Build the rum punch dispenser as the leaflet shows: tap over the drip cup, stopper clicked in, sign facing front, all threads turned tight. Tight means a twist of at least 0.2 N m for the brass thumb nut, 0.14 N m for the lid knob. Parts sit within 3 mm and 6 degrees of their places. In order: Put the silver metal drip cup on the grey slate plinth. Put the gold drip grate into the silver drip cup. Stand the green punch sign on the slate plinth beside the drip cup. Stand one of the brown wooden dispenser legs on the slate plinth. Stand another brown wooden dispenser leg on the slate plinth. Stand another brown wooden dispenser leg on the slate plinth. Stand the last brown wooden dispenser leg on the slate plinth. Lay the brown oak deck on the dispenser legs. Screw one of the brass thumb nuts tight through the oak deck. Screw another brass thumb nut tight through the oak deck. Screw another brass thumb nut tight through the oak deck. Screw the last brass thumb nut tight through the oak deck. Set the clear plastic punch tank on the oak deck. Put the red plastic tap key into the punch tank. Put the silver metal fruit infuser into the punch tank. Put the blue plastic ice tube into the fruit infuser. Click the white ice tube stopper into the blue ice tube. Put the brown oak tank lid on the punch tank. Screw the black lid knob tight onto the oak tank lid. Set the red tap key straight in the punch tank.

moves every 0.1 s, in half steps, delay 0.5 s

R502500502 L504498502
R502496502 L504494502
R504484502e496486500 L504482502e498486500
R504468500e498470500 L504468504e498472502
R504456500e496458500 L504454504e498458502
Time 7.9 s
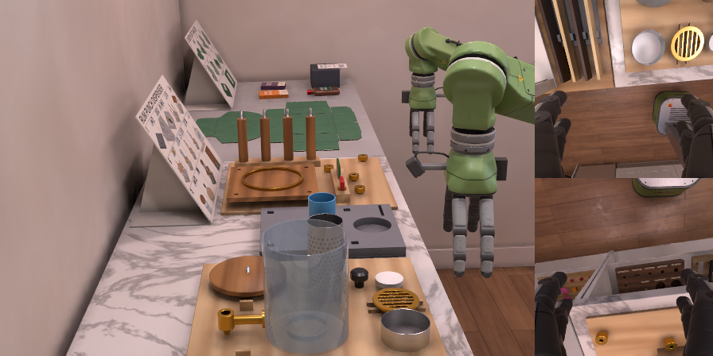C520 R595650722500600500488500401126t518426647i518574647m482574647r482426647e667604698 L570619500500600500512500599126t518574647i518426647m482426647r482574647e633575541

R504448502e496452502 L504446504e498448500
R502448502e496452502 L504446502e498448500
R502452502e496452502 L504450502e498452500
R502458500e496456500 L504456502e498458500
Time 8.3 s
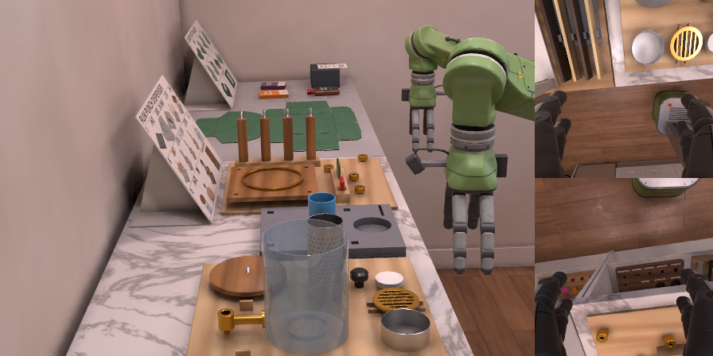C520 R595646722500600501488501401126t518426647i518574647m482574647r482426647e667601698 L569616500500600500512500599126t518574647i518426647m482426647r482574647e633571541

R502458502e496460502 L504458502e498460500
R502460502e496462502 L504460502e498462502
R504462502e496462502 L504460504e498462502
R504462500e498462500 L504460504e498462502
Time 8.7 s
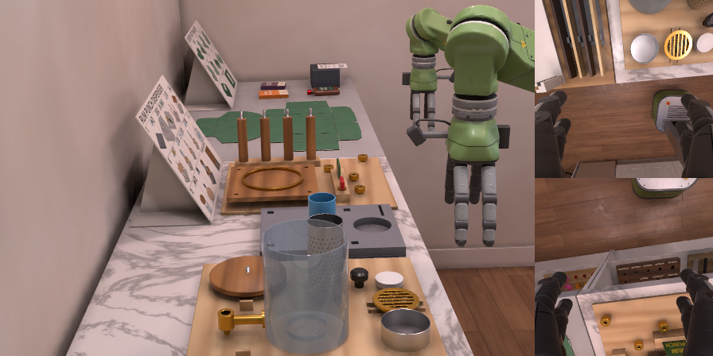C520 R595634723500600501488501401126t518426647i518574647m482574647r482426647e667591698 L570603500500600500512500599126t518574647i518426647m482426647r482574647e633560541

R504462502e496462500 L504460504e498462500
R502462502e496462502 L504460502e498462500
R502470502e498466500 L504468502e498468502
R502482500e498478500 L504480502e498482502
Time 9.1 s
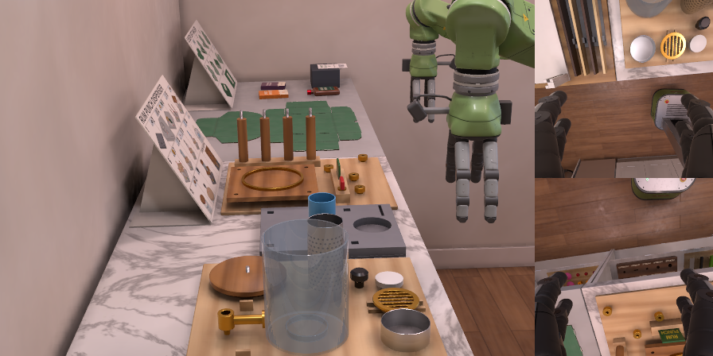C520 R595626722500600501488501401126t518426647i518574647m482574647r482426647e666582698 L570595500500600500512500599126t518574647i518426647m482426647r482574647e633552541

Re498492500 Le498494502
hold
hold
R504498504 L504496504500502500500
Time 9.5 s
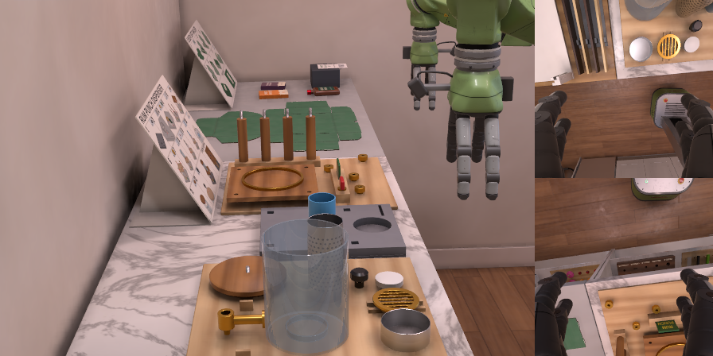C520 R595619722500600500488500401126t518426647i518574647m482574647r482426647e667574698 L570589500500600500512500599126t518574647i518426647m482426647r482574647e633544541

R509498511500496500500 L506498504500508500500
R519498519500492502500 L510502507500518500500
R532500534500484502500 L511506511500536500500
R545502551500474502500 L515508513500554500500
R558500569500464504500 L519512517498572500500
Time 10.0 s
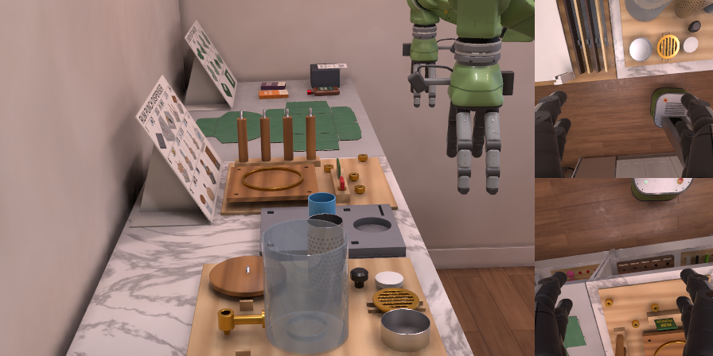C520 R595619722500600501488501401126t518426647i518574647m482574647r482426647e667573698 L569588500500600500512500599126t518574647i518426647m482426647r482574647e633543541

R570500582500458504500 L523516519498588498500
R575500590498454502500e519510515 L523520521498598498500e513536515
R577502594498454502500e513500519 L523520521498602498500e517530517
R577502592500454504500e515496519 L525522521498604498500e519528519
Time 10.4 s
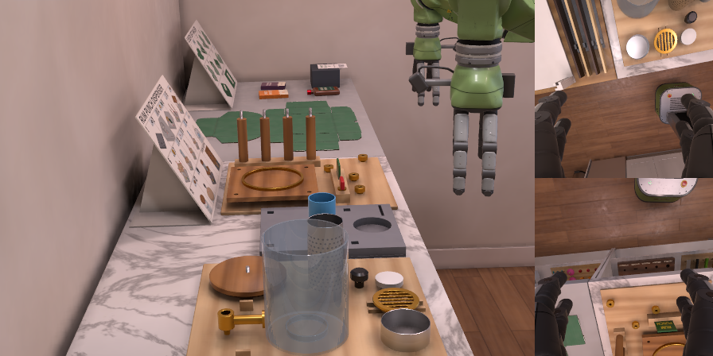C520 R601619729499600501501501400126t518426647i518574647m482574647r482426647e671575700 L571590501500600500537500593126t518574647i518426647m482426647r482574647e634547542

R575502588500454504500e517496515 L523522521498604498500e521526519
R568500580500458504500 L523522519498604500500e523524517
R558500567498464502500 L523522519498606500500e523526517
R547500555500472500500 L525522519498606498500
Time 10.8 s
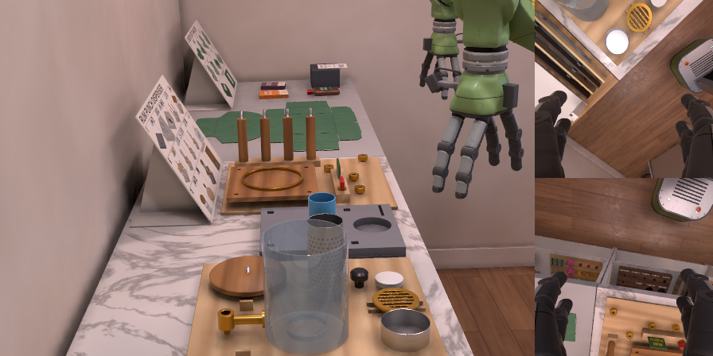C520 R616619748497600498533500406126t518426647i518574647m482574647r482426647e679578706 L575594505500600498588501547126t518574647i518426647m482426647r482574647e637555545

R536500542500478500500 L523520519498604500500e521524515
R525498527500486502500 L523520519500604500500e525518515
R515498517500492500500 L523522517500604500500e525518513
R510500507 L523522517500604500500e523518513
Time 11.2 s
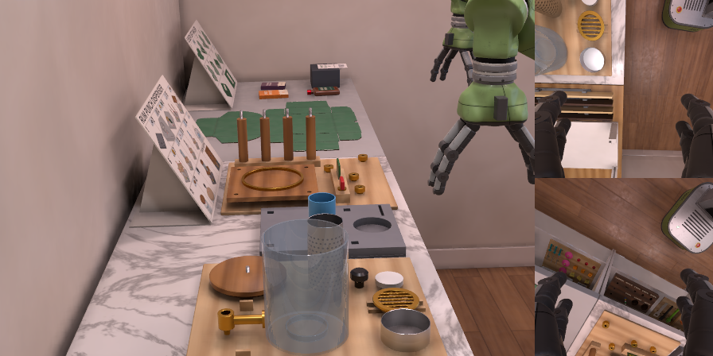C520 R629620763495600496558500418126t518426647i518574647m482574647r482426647e684578712 L579598508498600496598501481126t518574647i518426647m482426647r482574647e643562550

Re498514502 L523520517498604502500e523514513
L523522517500602502500e523512511
L521522515500598500500e518510509
L519518513500586500500e514510507
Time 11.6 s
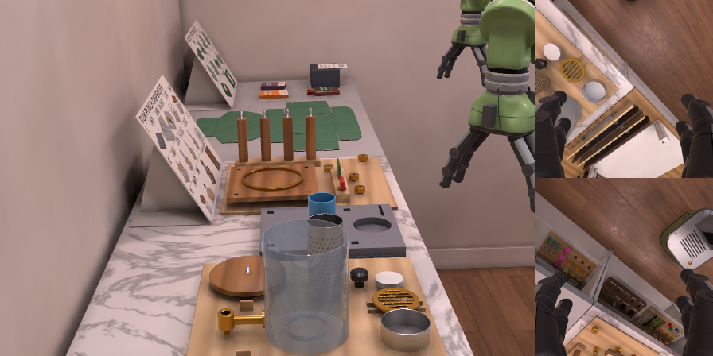C520 R635620771495600495569500427126t518426647i518574647m482574647r482426647e685578716 L584603513496600497556500417126t518574647i518426647m482426647r482574647e649567553

L517514513500574502500e512508507
L513510511502560502500e506506504
L512508509500546500500e504506502
L508506504500532500500
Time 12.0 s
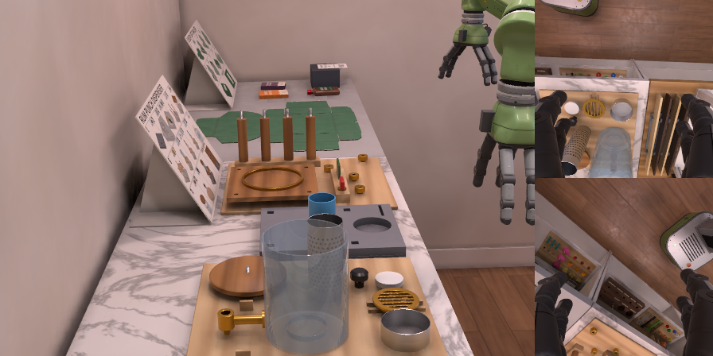C520 R636620771495600495569499428126t518426647i518574647m482574647r482426647e685579716 L588608517494600501483500401126t518574647i518426647m482426647r482574647e654570555

L506502502500520500500
hold
hold
L502500500
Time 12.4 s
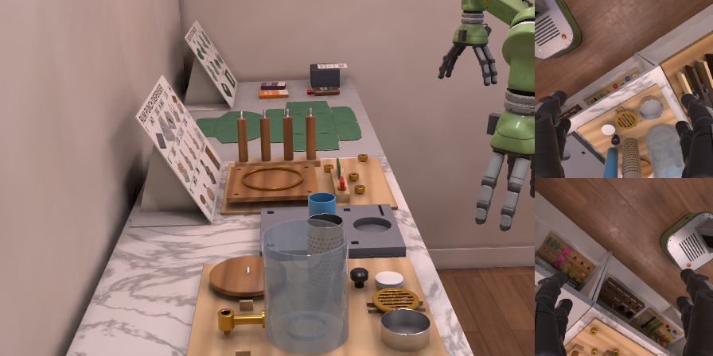C520 R636620771495600495569499428126t518426647i518574647m482574647r482426647e685579716 L591611519494600504437500423126t518574647i518426647m482426647r482574647e656572557

hold
hold
hold
L504498500
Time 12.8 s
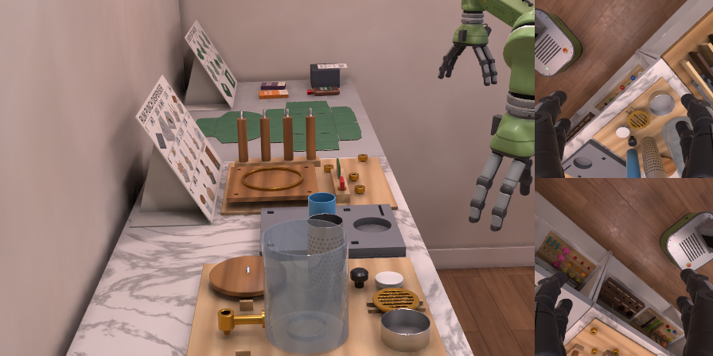C520 R636620771495600495569499428126t518426647i518574647m482574647r482426647e685579716 L592612520495600505427500431126t518574647i518426647m482426647r482574647e657573557

R504498500 L504496500
hold
L504498500
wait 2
B502499501
